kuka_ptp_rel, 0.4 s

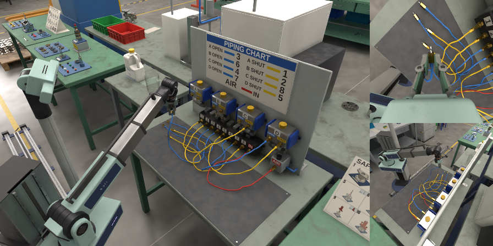R joints -74 110 164 164 10 -98 -37, 234 767 208, -11 25 -96, 92 39 0, 13. Torso joints 519. Base. Camera 750 -449 1125, -27 75 -61, 95 31 -4

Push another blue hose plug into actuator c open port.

PTP_REL {A1 6.35, A2 1.64, A3 -2.8, A4 -2.9, A5 -1.08, A6 -0.67, A7 6.02}
GRIP(0.0)
